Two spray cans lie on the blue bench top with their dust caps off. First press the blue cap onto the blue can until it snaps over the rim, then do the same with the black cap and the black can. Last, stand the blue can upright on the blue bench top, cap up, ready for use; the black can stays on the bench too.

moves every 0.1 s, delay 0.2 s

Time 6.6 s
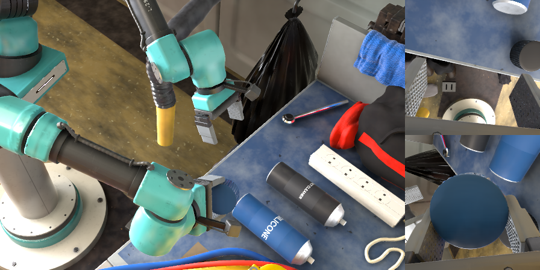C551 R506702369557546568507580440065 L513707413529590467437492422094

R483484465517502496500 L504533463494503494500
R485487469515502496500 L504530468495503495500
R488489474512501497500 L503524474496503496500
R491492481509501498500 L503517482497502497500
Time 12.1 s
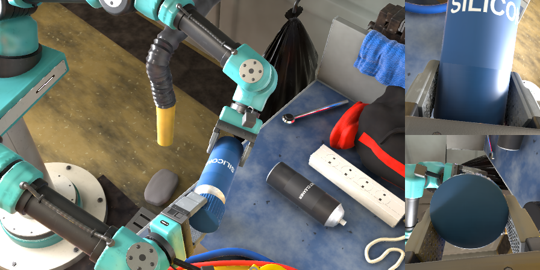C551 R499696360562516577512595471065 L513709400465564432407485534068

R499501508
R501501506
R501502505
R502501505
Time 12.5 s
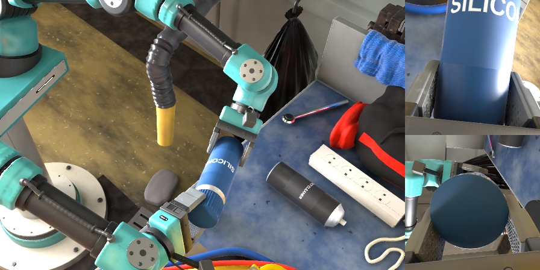C551 R499697363562516577512595471065 L513709400464564432407484534068

R502501505
R502501506
R502502508
R504503511 L499499499499500500500
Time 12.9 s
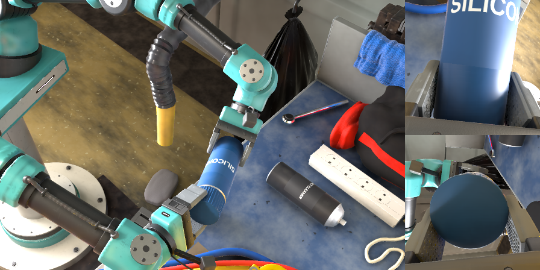C551 R499697365562515577512595471065 L513709401464564432407484534068

R505504515 L499499498
R506505519
R507506522
R508507524
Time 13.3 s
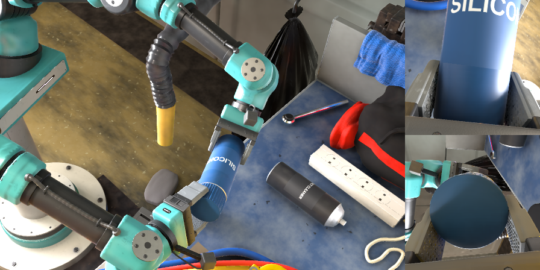C551 R500698368563515576512595471065 L514710403464564432407484534067

R508506523
hold
hold
hold
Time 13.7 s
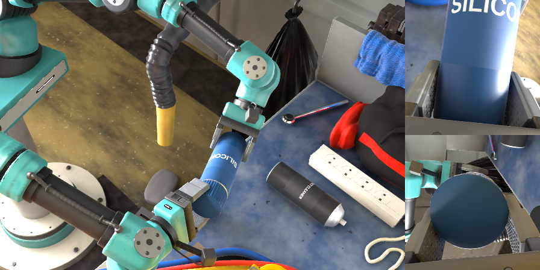C551 R501698369564514575512595471065 L515710404464565433407484534067

R505504513
R503502507
R501501500
R499499496
R499499495499499501500
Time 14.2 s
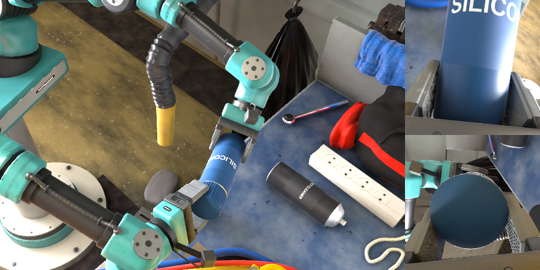C551 R500698368563515576512595471065 L514710403465565432407484533067

R499499495
hold
R500500498
hold
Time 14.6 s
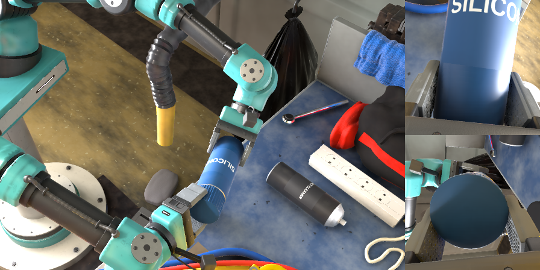C551 R499697365562515577512595471065 L513709400465564432407484533067

hold
R500500499499501500523
hold
hold
L500499500
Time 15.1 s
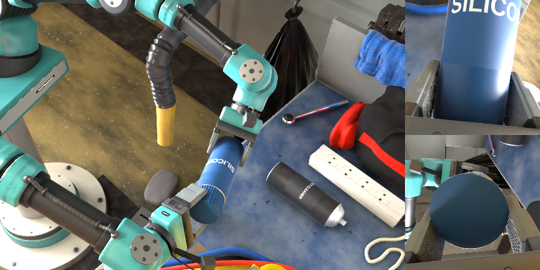C551 R499697365562516577512595471075 L513709401465564432407484533067

hold
hold
R497499496500500500506
R491498488
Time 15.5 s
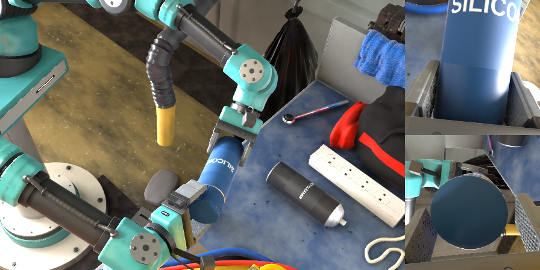C551 R499697365562516577512595470088 L513709401464564432407484534067

R482495478
R474493468
R473496471497500503500 L502499505500501500500
R478503484492500507500 L505500515501503499500
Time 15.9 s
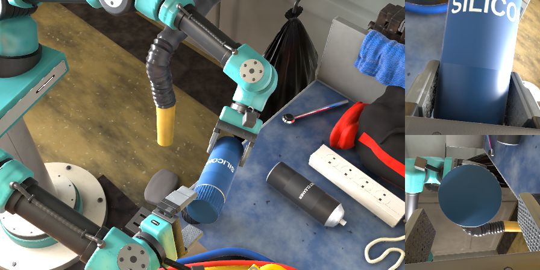C551 R492695356562516577512595470094 L513709401464564432407484534067

R487508500489500510500 L509501528502505497500
R495513512487500512500 L513501540503506496500
R499515519486501513500 L516501548504508495500
R500514521485501512500 L516502550505509495500
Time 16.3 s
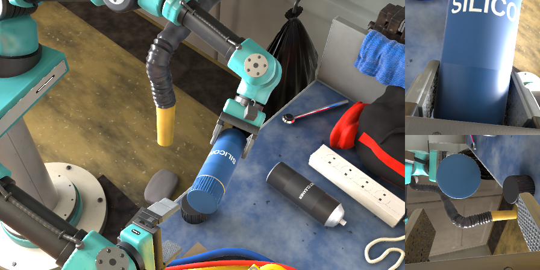C551 R485698353560532573501591459094 L516710409463567436409486539067

R500514520485500512500 L517502551506509495500
R500514519486500513500 L517502551506509495500
R500515519486501513500 L516503547505508495500
R500513519485501512500 L514502541504507496500
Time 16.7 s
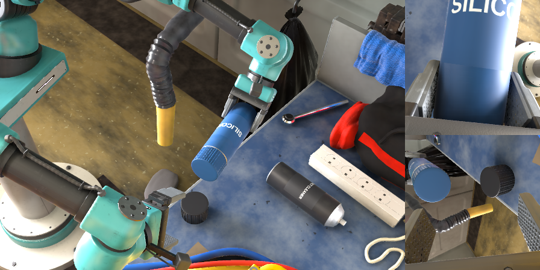C551 R485704362552558563485579440094 L523711432461576448414490550067

R500513519485500512500 L510501531503506497500
R499514519486500513500 L507500521502504498500
R499514519486501513500 L504499512
R499513519485501512500
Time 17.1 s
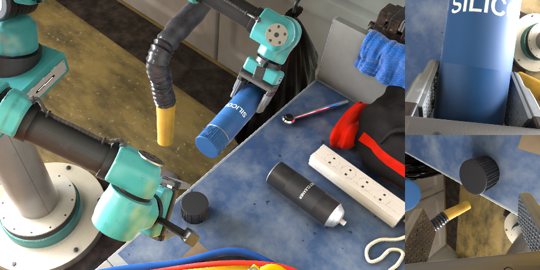C551 R485710370540579547471560425094 L528712448461581457419491557067

R499513519485501512500
R499513518486501513500
R499513519486500513500 L500500500
R499512518486500512500
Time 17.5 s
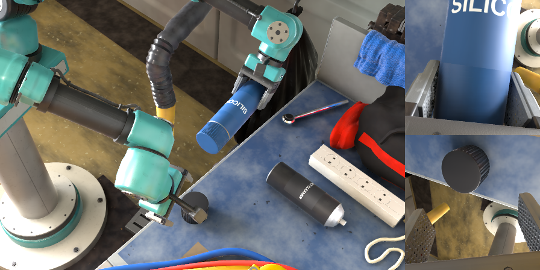C551 R485717379521594525460532414094 L529712450461582458419491558067

R499511517487501511500
R499510514489501509500
R499507510491500507500
R499505507494500506500
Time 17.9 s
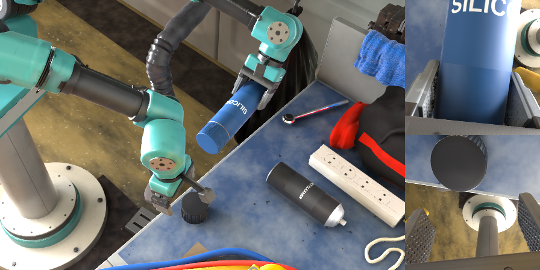C551 R484722386505600506456508411094 L529712450461582458419491558067

R499503505497500503500
R500501502498500501500
hold
hold
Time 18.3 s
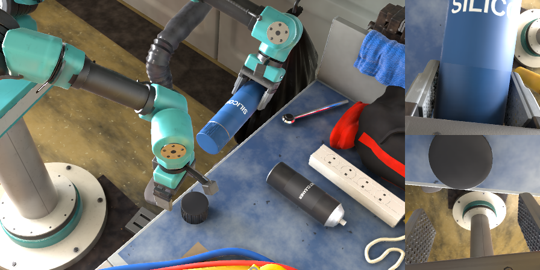C551 R484723389500600500456500410094 L529712450461582458419491558067

hold
R508505496501500500500
R517511493
R521518492
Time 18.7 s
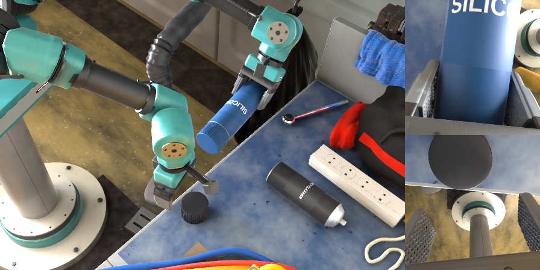C551 R484723388500600499456499410094 L529712450461582457419491558067

R521520492
R515523494501499499500
R507523497501499499460
R502520498500500500460
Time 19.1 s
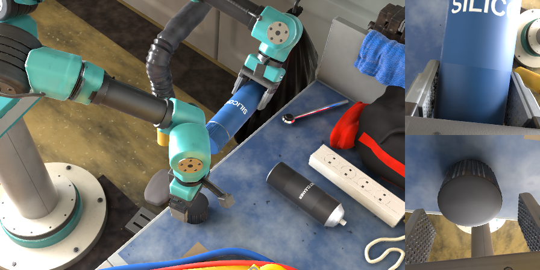C551 R494732385500600501456501410094 L529712450461582458419491558067

R501516500499500500460
R500508500500500500460
R500503500500500500460
R500501500500500500490
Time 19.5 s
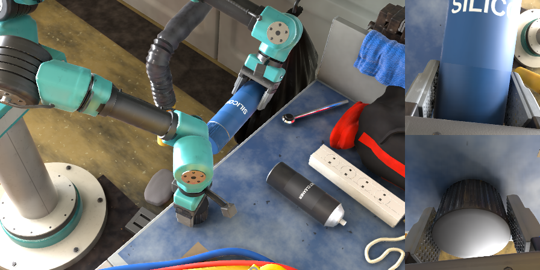C551 R494739384500600500456500410067 L529712450461582457419491558067

R500501501500500500490
R500501501500500500490
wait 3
R500491500
R499479499501500500500
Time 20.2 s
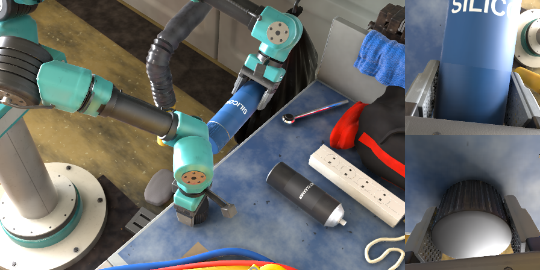C551 R494739384500600500456500410066 L529712450461582457419491558067

R497467495504500498500
R493462490507499496500 L500499499
R489465485512498494500 L496500492
R487475482515497493500 L491501482
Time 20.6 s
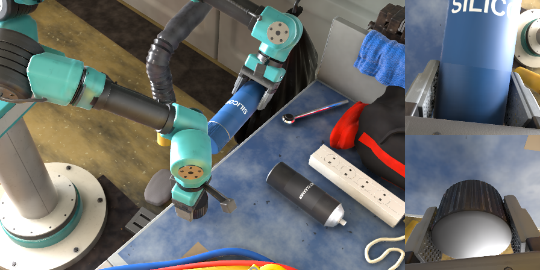C551 R493729383502600504457505410066 L529712450461582457419491558067

R486480479516497492500 L486502469
R486480479516497492500 L483503460
R485479479516497492500 L480505455499501501500
R485479479517496492500 L479505454
